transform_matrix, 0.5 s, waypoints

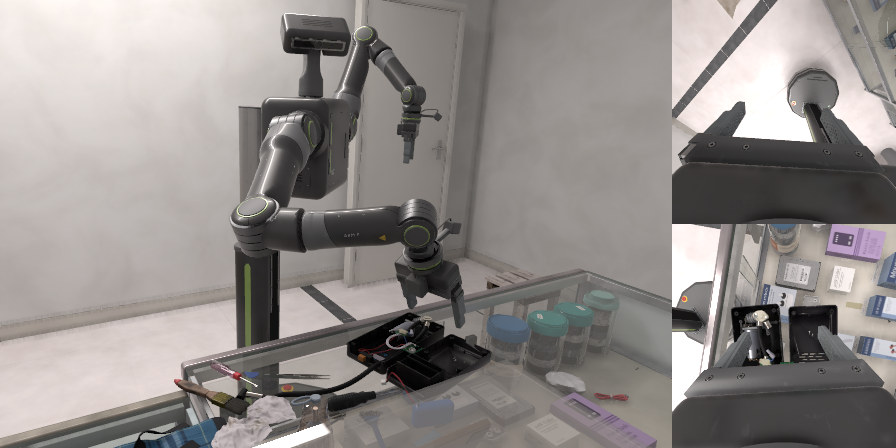R 470 -477 86, 20 37 -91, 87 -49 0, 97. L 311 319 279, 0 0 -100, 0 -100 0, 110. Camera 490 -1335 478, -24 93 -26, 96 26 4
right matrix: 0.442 0.874 0.202 0.470 0.791 -0.486 0.372 -0.477 0.423 -0.005 -0.906 0.086; gripper: 0.097
left matrix: 1.000 0.000 -0.002 0.311 0.000 -1.000 0.002 0.319 -0.002 -0.002 -1.000 0.279; gripper: 0.110

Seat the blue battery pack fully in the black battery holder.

right matrix: 0.442 0.874 0.203 0.469 0.791 -0.486 0.372 -0.477 0.423 -0.004 -0.906 0.050; gripper: 0.082
left matrix: 1.000 0.000 -0.001 0.310 0.000 -1.000 0.000 0.319 -0.001 0.000 -1.000 0.279
